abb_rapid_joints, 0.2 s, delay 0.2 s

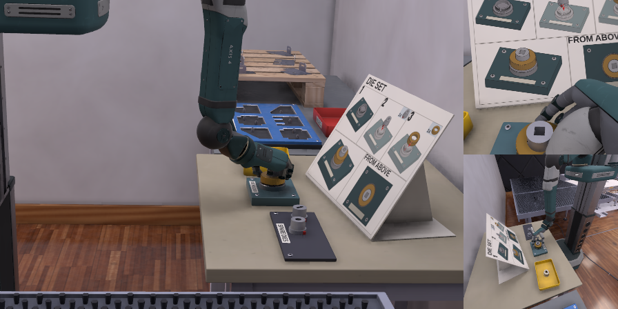R joints -27 94 90 -59 58, 522 280 50, 19 67 -72, 96 -27 0, 31, tips 18 15 124, 18 77 126, 6 45 63. Torso joints 942. Camera 252 -1343 600, 10 95 -29, 99 -9 4
MoveAbsJ [-27.2,94.0,89.9,-59.1,58.4], vmax, fine, tool0;
g_MoveTo 31.1;
Set_thumb [18.0,15.0,124.4];
Set_index [17.8,77.4,125.9];
Set_middle [6.3,44.8,62.7];
Set_torso [942.3];

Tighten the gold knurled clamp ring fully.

MoveAbsJ [-26.5,93.9,90.8,-59.7,58.0], vmax, fine, tool0;
g_MoveTo 31.6;
Set_thumb [18.3,13.3,124.4];
Set_index [17.8,78.7,126.0];
Set_middle [6.3,44.8,62.6];
